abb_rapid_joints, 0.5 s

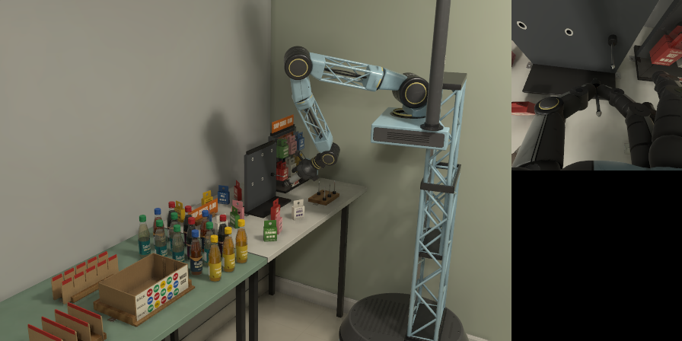R joints -26 72 -13 135 17 -68 110, 596 11 930, 75 -16 -64, -15 -99 7, 0, tips 0 -13 175, 30 96 176, 0 10 178, -30 94 176. Torso joints 772. Base. Camera -307 2625 1901, 36 -88 -31, -92 -38 0
MoveAbsJ [-25.9,71.5,-13.4,134.6,17.5,-68.4,110.5], vmax, fine, tool0;
g_MoveTo 0.0;
Set_thumb [0.0,-13.2,175.2];
Set_index [30.3,95.6,176.2];
Set_middle [0.0,9.7,177.7];
Set_ring [-30.3,93.9,176.1];
Set_torso [771.5];
Set_base [0.0,0.0,0.0];

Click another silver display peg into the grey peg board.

MoveAbsJ [-31.6,80.0,-7.7,126.5,39.5,-86.2,111.3], vmax, fine, tool0;
Set_thumb [0.0,-3.3,171.3];
Set_index [30.3,95.5,176.3];
Set_middle [0.0,-7.4,169.4];
Set_ring [-30.3,94.0,176.0];
